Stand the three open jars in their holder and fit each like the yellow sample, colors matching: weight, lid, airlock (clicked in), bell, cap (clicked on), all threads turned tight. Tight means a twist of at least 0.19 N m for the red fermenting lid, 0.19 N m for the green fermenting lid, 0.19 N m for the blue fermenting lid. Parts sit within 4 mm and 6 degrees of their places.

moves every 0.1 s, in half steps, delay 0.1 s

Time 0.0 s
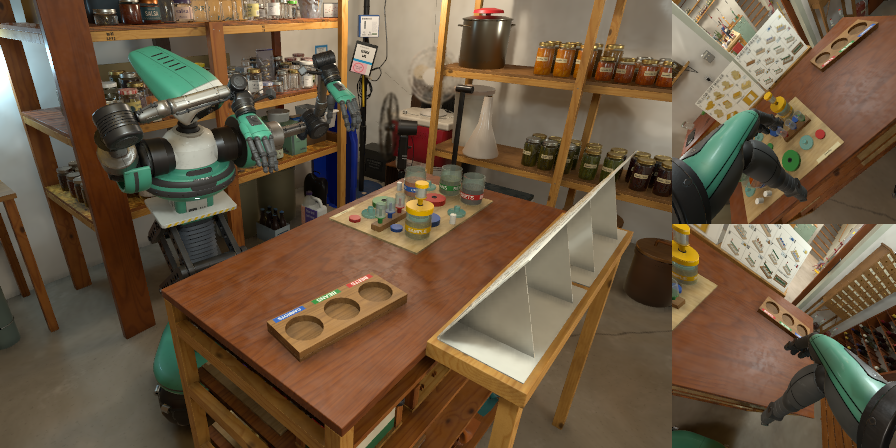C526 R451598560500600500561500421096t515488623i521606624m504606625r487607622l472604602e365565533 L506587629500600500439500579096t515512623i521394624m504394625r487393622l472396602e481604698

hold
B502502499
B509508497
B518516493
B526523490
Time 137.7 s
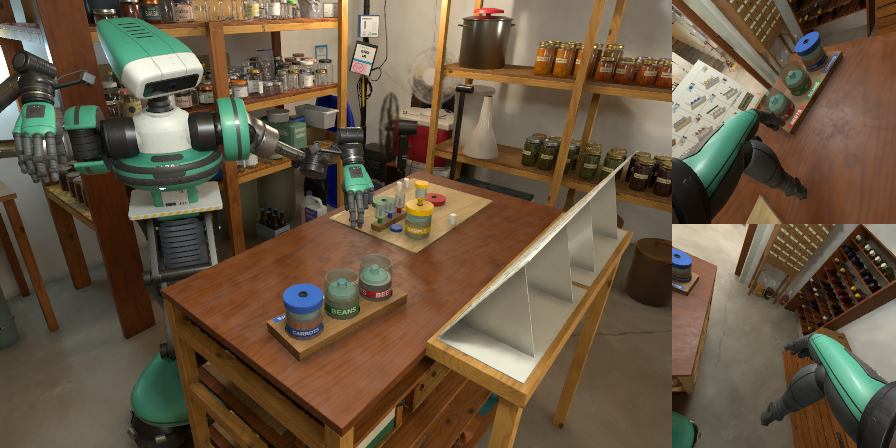C526 R351576484501600500532500405096t515488623i521606624m504606625r487607622l472604602e273576510 L515627536500600499481501598096t515510624i524396625m506396626r490459566l478461560e485621625

L535506600503506500500e466514539
L536506601503506500500e468514530
L538506603502506501500
L536506601502506501500
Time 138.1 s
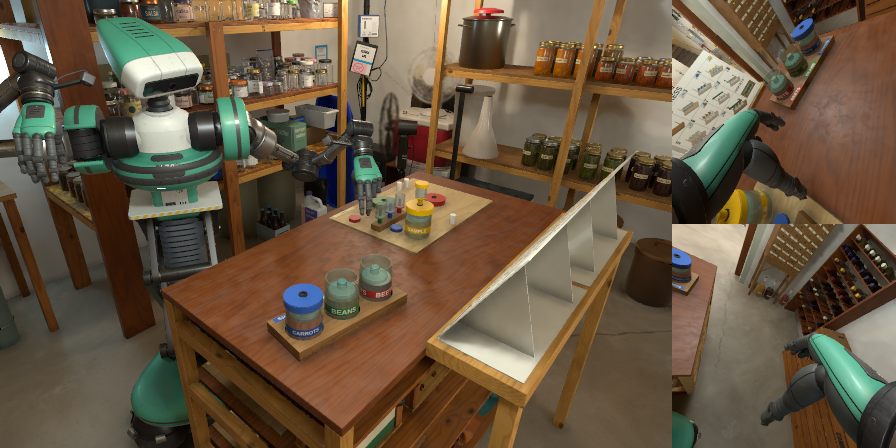C526 R351576484501600500532500405096t515488623i521606624m504606625r487607622l472604602e273576510 L522628558501600499486501599096t515510624i524396625m506396626r490459566l478461560e476626633

L536506601503506500500
L536506601503506500500e485496524
L536506601502506501500e488482534
L535506600502506501500e490470541
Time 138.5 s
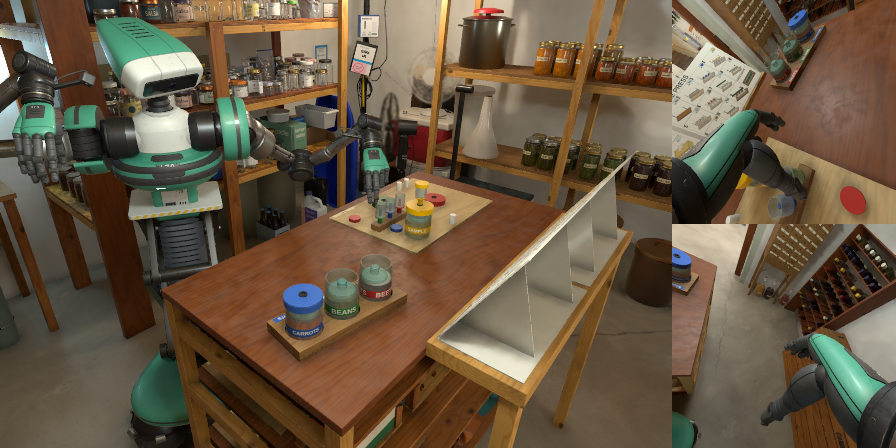C526 R351576484501600500532500405096t515488623i521606624m504606625r487607622l472604602e273576510 L529629578501600499490501599096t515510624i524396625m506396626r490459566l478461560e471627638

L535506600502506501500e491458546
L536506599503506500500e495460537
L537504600503506500500e501470521
L534512597502506501500e502466523
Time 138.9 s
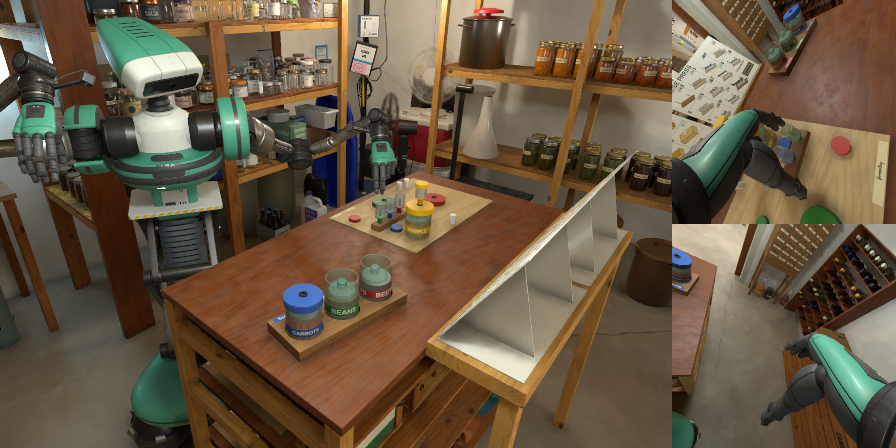C526 R351576484501600500532500405096t515488623i521606624m504606625r487607622l472604602e273576510 L537631600500600500494500600096t515510624i524396625m506396626r490459566l478461560e469620647

L532532590500506500500e497470523
L530550581501504498500e498484512
L526562573503504500500e500492503
L520566560503504500500
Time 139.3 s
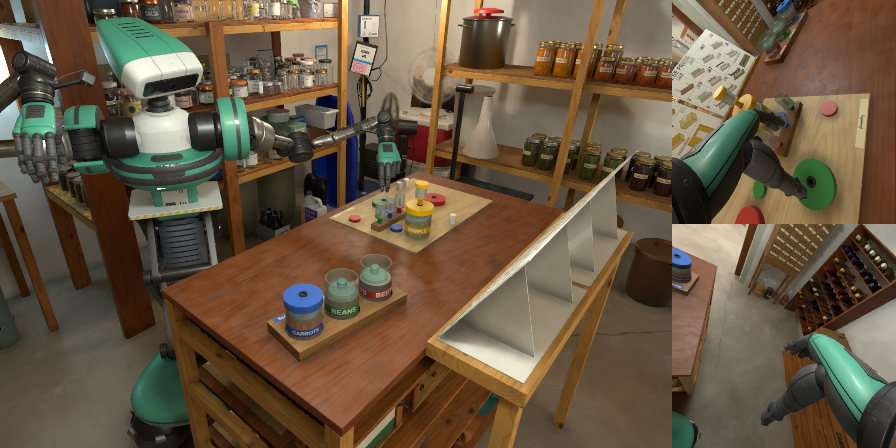C526 R351576484501600500532500405096t515488623i521606624m504606625r487607622l472604602e273576510 L544639622500600499499501600096t515510624i524396625m506396626r490459566l478461560e469614651

L514554543
L508536525
L504516511
hold
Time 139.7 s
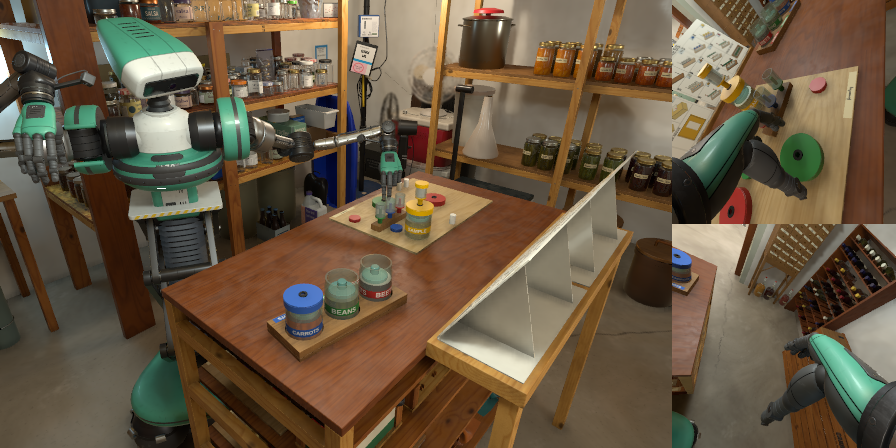C526 R352576484501600500532500405096t515488623i521606624m504606625r487607622l472604602e273576510 L547649630500600500500500600096t515510624i524396625m506396626r490459566l478461560e470614650

hold
L496510499
L494520498
L497520497
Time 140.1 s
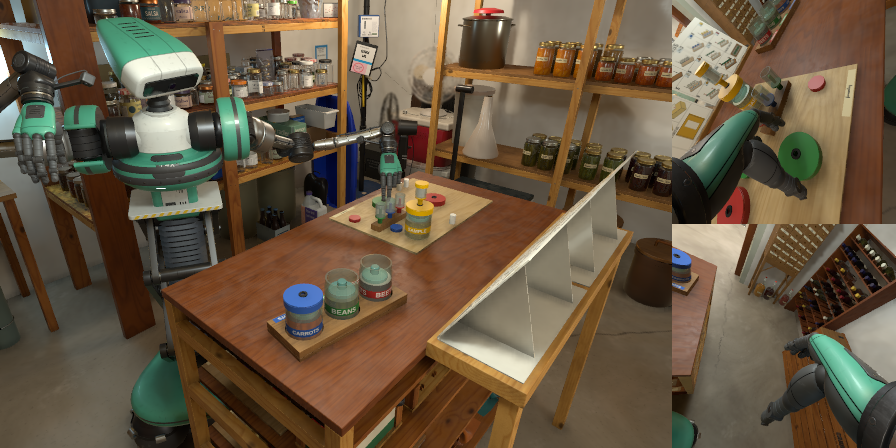C526 R351576484501600500532500405096t515488623i521606624m504606625r487607622l472604602e273576510 L546651630500600500500500600096t515510624i524396625m506396626r490459566l478461560e470614650

L500514500
L500520500
L500528500t500495501i500505501m500502500
L500526500t500493501i500507501m500504500
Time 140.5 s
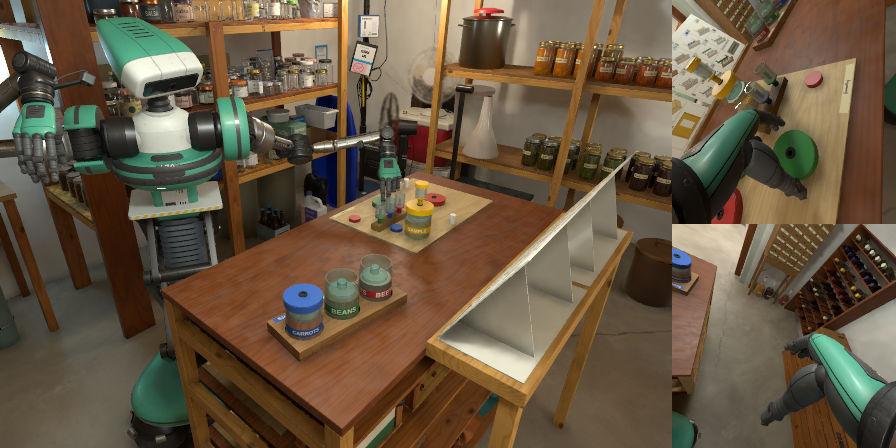C526 R351576484501600500532500405096t515488623i521606624m504606625r487607622l472604602e273576510 L546655630500600500500500600096t515510624i524396625m506396626r490459566l478461560e469616650

L500518500t500493501i500507501m500504500
L500510500t500495500i500505500m500504500
Lt499496500i500504500m500504500
Li500503500m500504500
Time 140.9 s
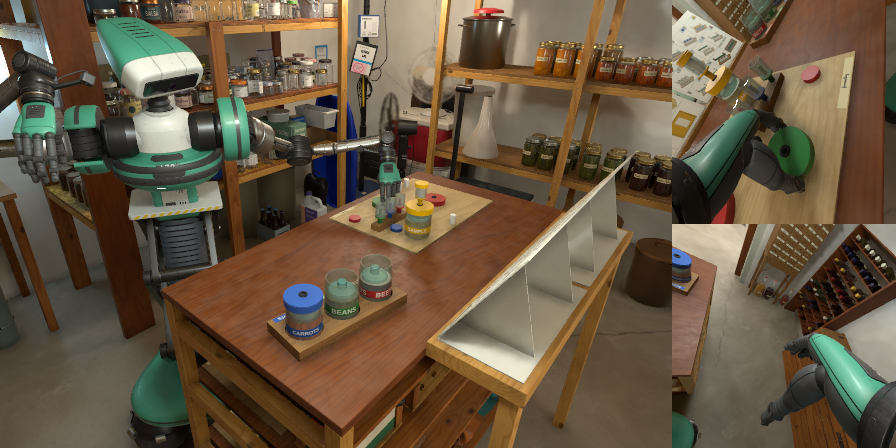C526 R352576484501600500532500405096t515488623i521606624m504606625r487607622l472604602e273576510 L546659630500600500500500600085t515502625i524405626m506401626r490459566l478461560e468617649

Lt500502500i500498500m500504500
Lm500505500
hold
Lm500505500
Lt500490502i500504501m500503500
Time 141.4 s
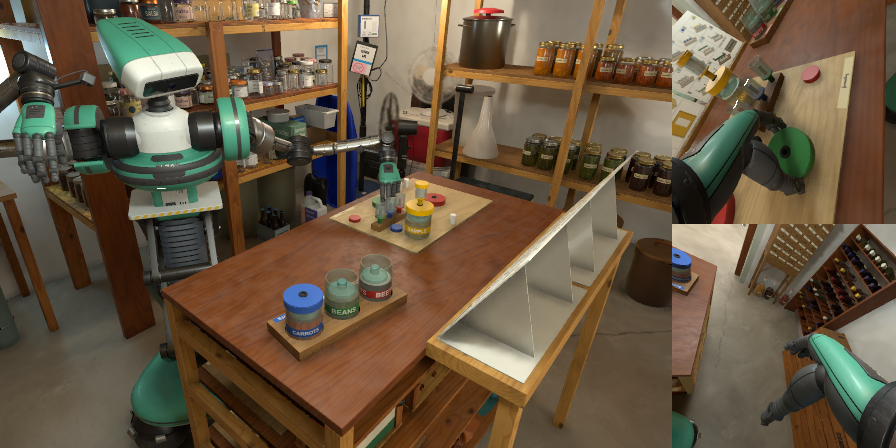C526 R352576484501600500532500405096t515488623i521606624m504606625r487607622l472604602e273576510 L546659630500600500500500600085t515505624i524403626m506406626r490459566l478461560e468617649

Lt501469501i499514502m500512499r500500498l501500498
Lt502450495i499524501m500521497r500500497
Lt503448492i498524499m500526495l501500497
Li498525499m500527495r500500497
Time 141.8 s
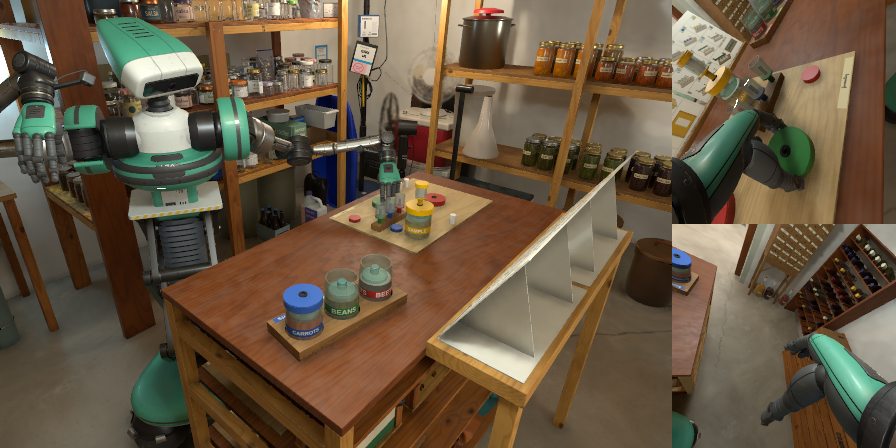C526 R351576484501600500532500405096t515488623i521606624m504606625r487607622l472604602e273576510 L546659630500600500500500600079t515500625i524406626m506406626r490459565l479461559e468617649

Lr500500497l501500497
Lt502451492
Lr500500497l500500498
Ll500500498
hold
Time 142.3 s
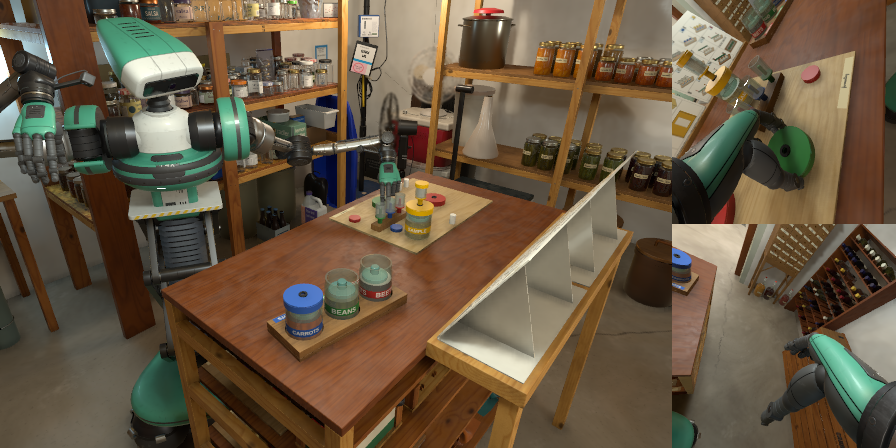C526 R351576484501600500532500405096t515488623i521606624m504606625r487607622l472604602e273576510 L546659630500600500500500600078t515499625i524407626m506407625r490460560l479461554e468617649

Lr500499498l500499498
L499500502
L500500503
Lr500499499l500499499
hold
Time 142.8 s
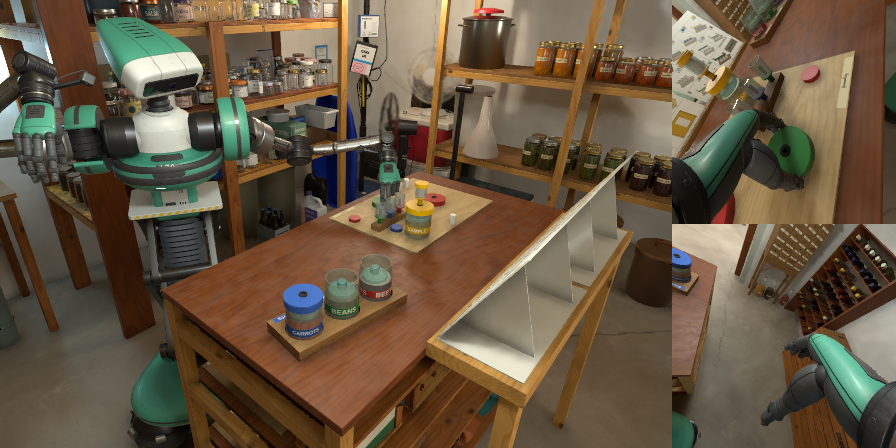C526 R351576484501600500532500405096t515488623i521606624m504606625r487607622l472604602e273576510 L546659630500600500500500600078t515499625i524407626m506407625r490459557l479460552e468617649

hold
L498480499r499499499l500499499
L498456496
L499432486500498500500
L500414474500494500500
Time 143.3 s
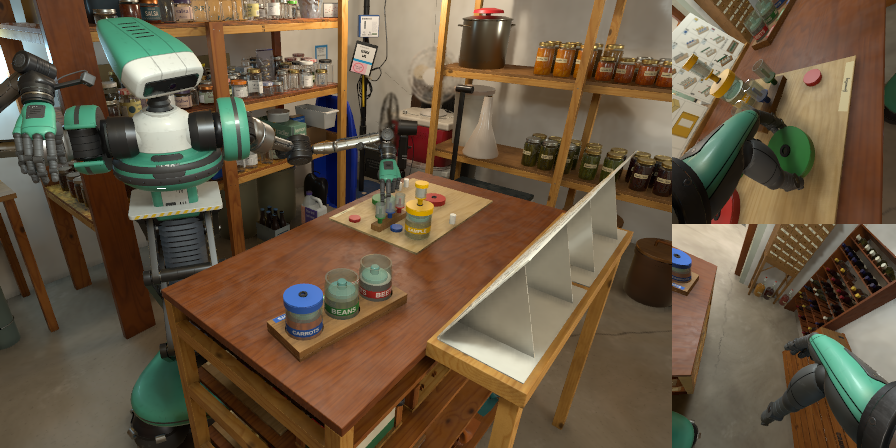C526 R352576484501600500532500405096t515488623i521606624m504606625r487607622l472604602e273576510 L546655630500600500500500600078t515499625i524407626m506407625r490458556l478458551e469616650

L500404462500492500500
L499408450500490500500e512480502
L498430429499482502500
L498456408499476502500
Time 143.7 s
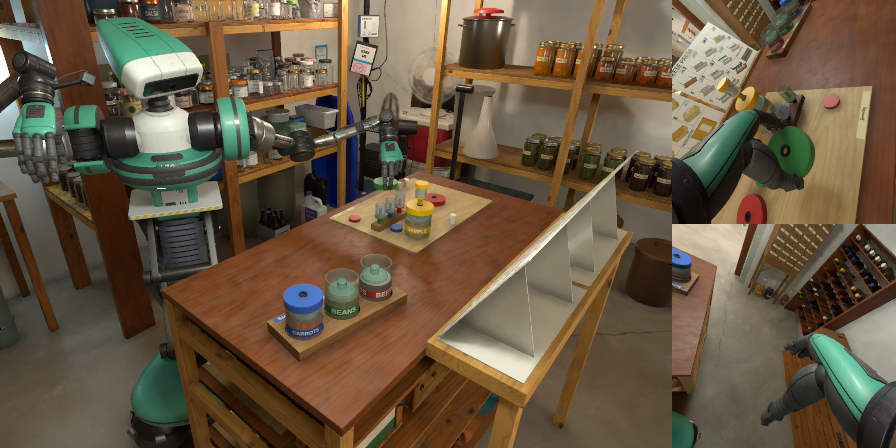C526 R351576484501600500532500405096t515488623i521606624m504606625r487607622l472604602e273576510 L546635622500600500494500600078t515499625i524407626m506407625r490458556l478458551e471612650

L495474395498474499500
L493484391498474499500
L491486390497474500500
L489486390497472500500e513496490
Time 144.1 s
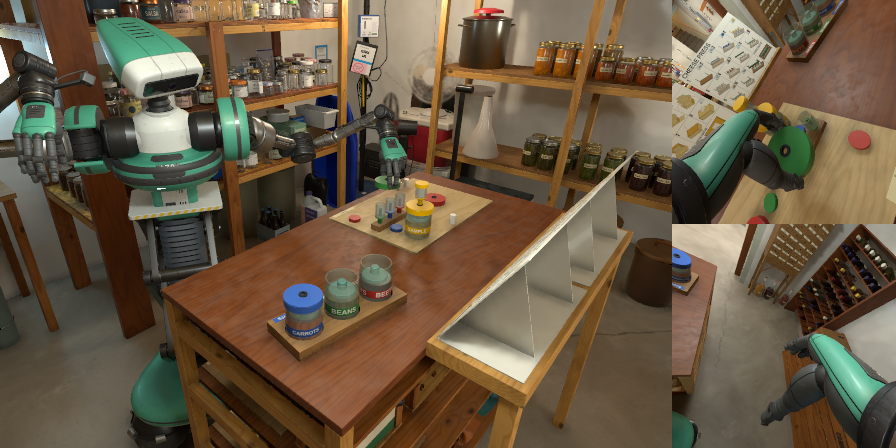C526 R352576484501600500532500405096t515488623i521606624m504606625r487607622l472604602e273576510 L546628600500600501475499597078t515499625i524407626m506407625r490458556l478458551e472614648

L486486391498472499500
L483488391498472499500
L483490391497472500500
L481492390497472500500
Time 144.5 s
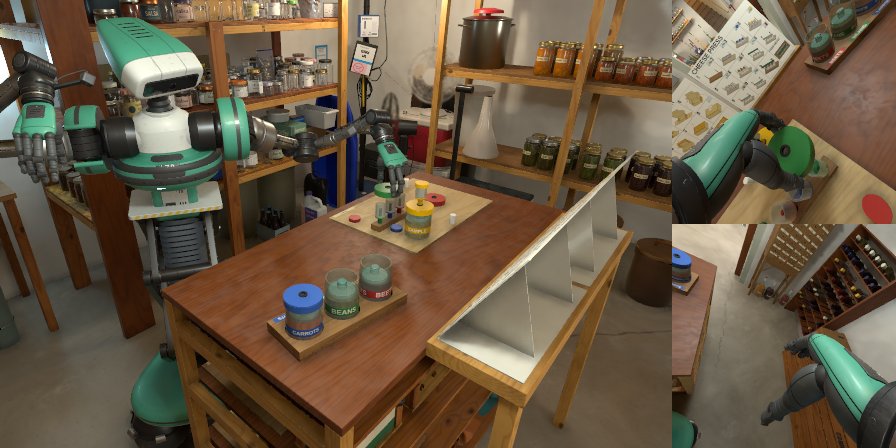C526 R351576484501600500532500405096t515488623i521606624m504606625r487607622l472604602e273576510 L543625576500600501456500590078t515499625i524407626m506407625r490458556l478458551e476613645

L479494390499472502500
L475494392499472502500e541460469
L472494392498472499500e543452463
L470494394498474499500e546446450
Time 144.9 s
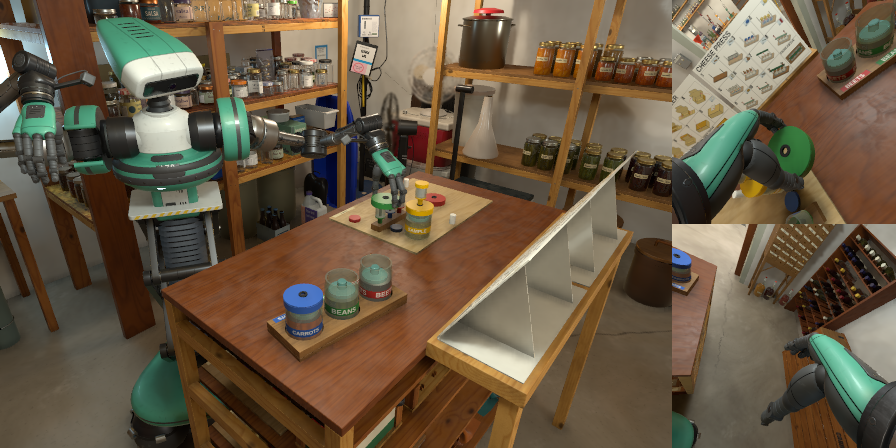C526 R352576484501600500532500405096t515488623i521606624m504606625r487607622l472604602e273576510 L539623552499600500437499578078t515499625i524407626m506407625r490458556l478458551e484606638

L468494394497472500500e545440441
L465494394499472502500
L464494396499472502500
L462496397499472502500
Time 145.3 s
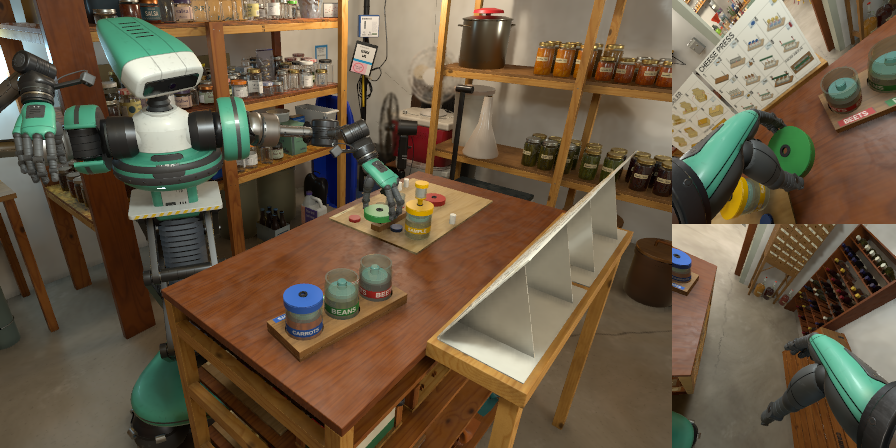C526 R352576484501600500532500405096t515488623i521606624m504606625r487607622l472604602e273576510 L532622529500600501423500563078t515499625i524407626m506407625r490458556l478458551e494593625

L459496398500472500500
L458494396500472500500e508420388
L455492397497472500500
L451496398499472502500
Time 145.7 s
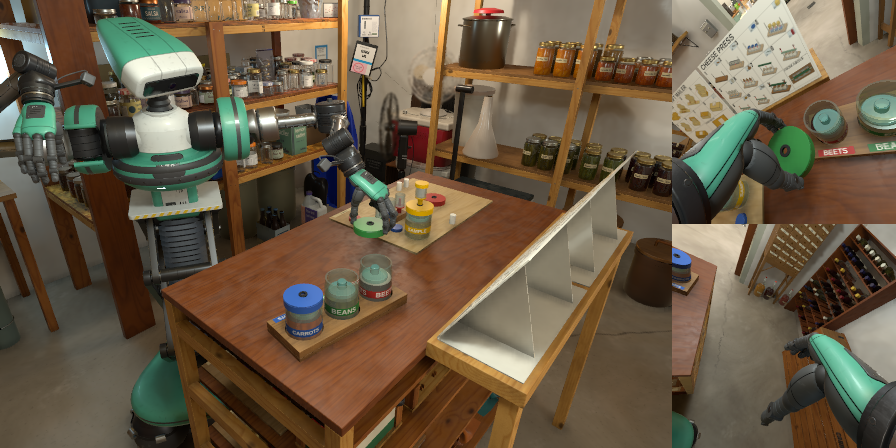C526 R352576484501600500532500405096t515488623i521606624m504606625r487607622l472604602e273576510 L525620506500600501411500545077t515499625i524407626m506407625r490458556l478458551e499574603

L451494401500472500500e464434376
L451494401500474500500e453450374
L452498404498474499500
L450512413498476499500
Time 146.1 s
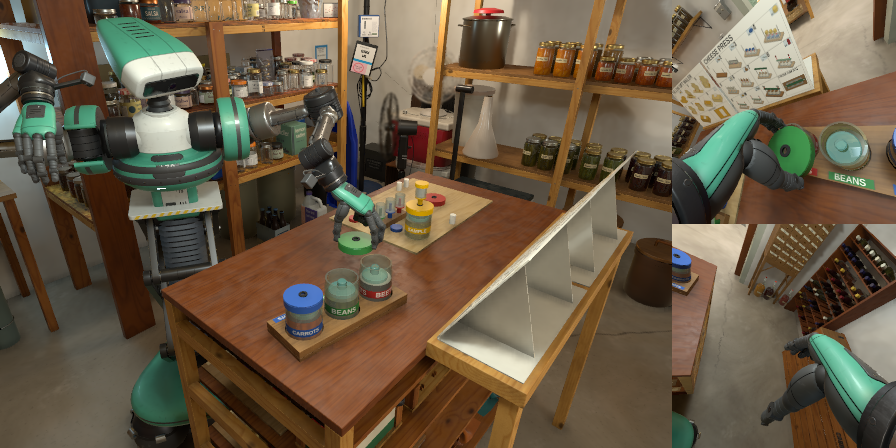C526 R352576484501600500532500405096t515488623i521606624m504606625r487607622l472604602e273576510 L515619484499600500403499525077t515499625i524407626m506407625r490458556l478458551e492561576

L462520436500484500500
L477522461500490500500t501451493m500527496r500499500
L490514484
hold
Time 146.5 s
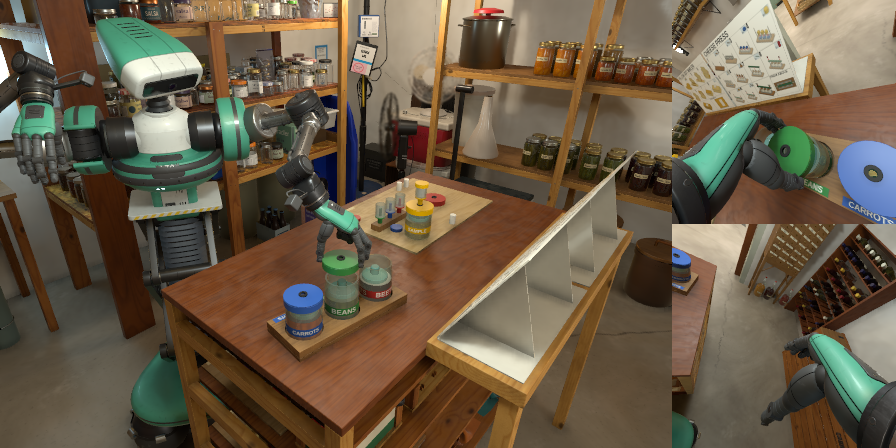C526 R351576484501600500532500405096t515488623i521606624m504606625r487607622l472604602e273576510 L506622469500600501401499512078t515499625i524407626m506407625r490457556l478458551e483562557

hold
hold
hold
hold
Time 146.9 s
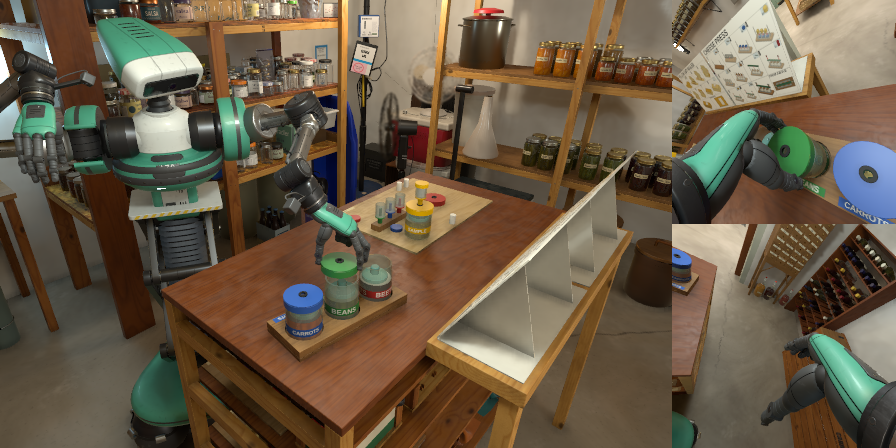C526 R352576484501600500532500405096t515488623i521606624m504606625r487607622l472604602e273576510 L506623469500600500401500512078t514499625i524407626m506407625r490457556l478458551e482562556

L507508501
L512518502
L509520502t503451493
L504516501
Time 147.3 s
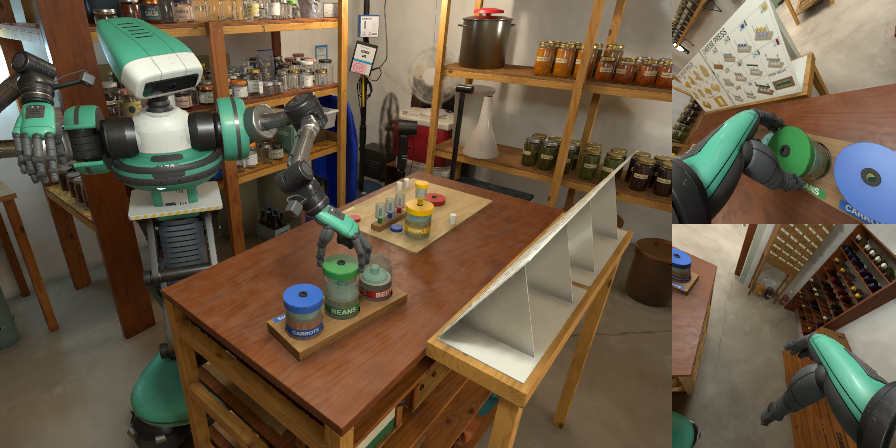C526 R351576484501600500532500405096t515488623i521606624m504606625r487607622l472604602e273576510 L507624469500600500401500512078t514499625i524407626m506407625r490457556l478458551e482563556

L500514500
L499516502
L499514502
L500510500t504452493
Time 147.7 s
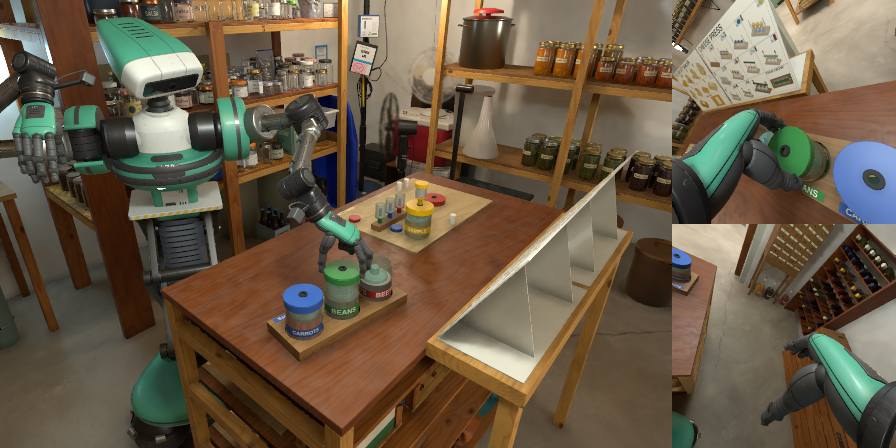C526 R351576484501600500532500405096t515488623i521606624m504606625r487607622l472604602e273576510 L508628469500600500401500512078t514499625i524407626m506407625r490457556l478458551e483564556

L500510500
L500512500
hold
hold
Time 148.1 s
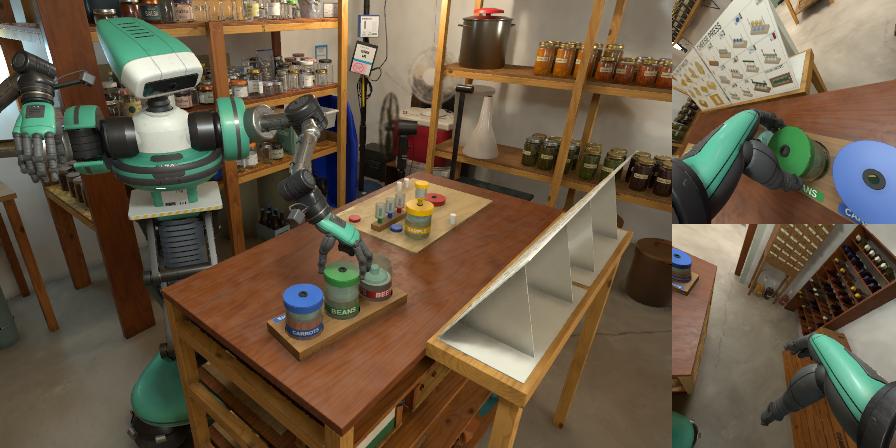C526 R351576485501600500532500405096t515488623i521606624m504606625r487607622l472604602e273576510 L508629469499600500401499512078t514499625i524407626m506407625r490457556l478458551e483565556

L500506500
L500502500
L499502502
L497500500
L497504500
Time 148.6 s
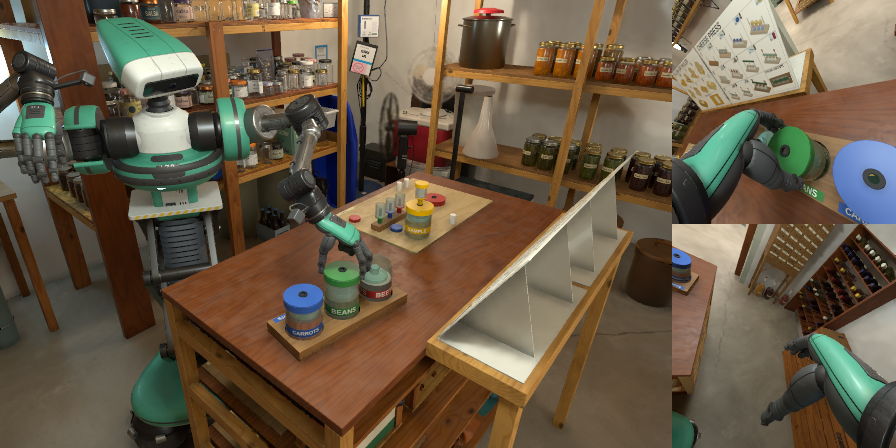C526 R351576484501600500532500405096t515488623i521606624m504606625r487607622l472604602e273576510 L508629469499600500401499512078t514499625i524407626m506407625r490457556l478458551e483564556

L497506500
L500506500
L500506500
hold
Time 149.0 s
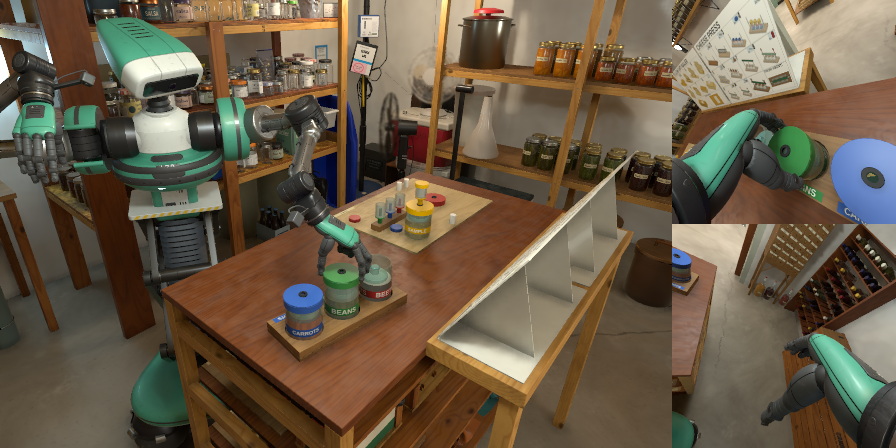C526 R351576484501600500532500405096t515488623i521606624m504606625r487607622l472604602e273576510 L507630469500600500401500512078t515499625i524407626m506407625r490457556l478458551e483565556

Lt504452493
hold
hold
L500502500
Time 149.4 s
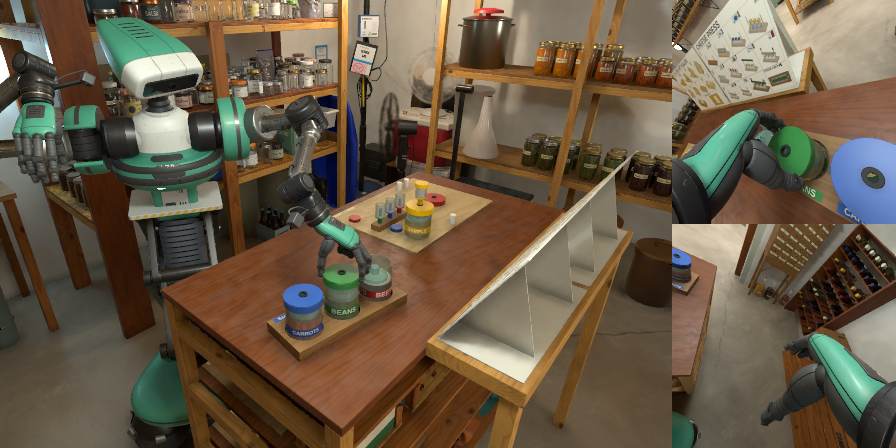C526 R352576484501600500532500405096t515488623i521606624m504606625r487607622l472604602e273576510 L507631469500600500401500512078t516500625i524407626m506407625r490457556l478458551e483565556

L500510500
L499518502
L499522502
L500522500500522500500
